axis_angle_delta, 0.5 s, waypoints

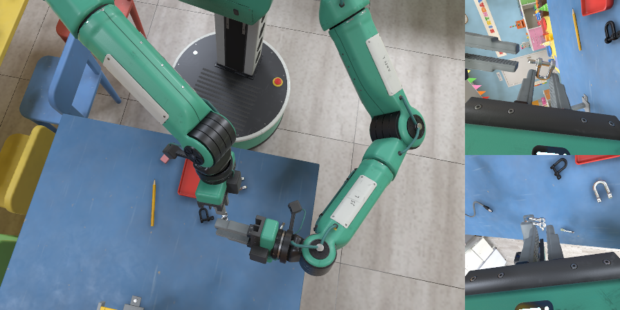R 621 227 994, 35 23 -91, -92 -9 -38, 13. L 663 243 958, 9 -98 -19, 37 21 -91, 23. Camera 701 275 1727, -25 -9 -96, -36 93 1

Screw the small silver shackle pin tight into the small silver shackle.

right position: -1.3 -0.9 2.9; rotation: -0.17 0.97 0.20 0.1; gripper: 2.6
left position: 0.4 0.8 -2.5; rotation: 0.61 -0.47 -0.64 18.4; gripper: 0.0
